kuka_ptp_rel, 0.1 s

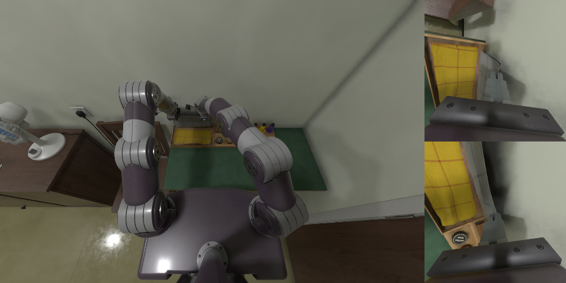R joints -27 48 38 39 -24 32 135, 630 45 164, 47 -1 -88, 88 1 47, 2. L joints 4 55 0 89 14 8 -108, 632 226 162, 46 0 -89, 89 0 46, 2. Torso joints 786. Base. Head 0 58. Camera 13 2 847, 53 0 -85, 0 -100 0

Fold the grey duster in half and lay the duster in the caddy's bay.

R: PTP_REL {A1 0.01, A2 0.18, A3 -0.03, A4 -0.09, A5 -0.03, A6 -0.06, A7 0.03}
R: GRIP(3.0)
L: PTP_REL {A1 0.02, A2 0.09, A3 0.02, A4 -0.09, A5 0.10, A6 -0.02, A7 -0.12}
L: GRIP(3.1)
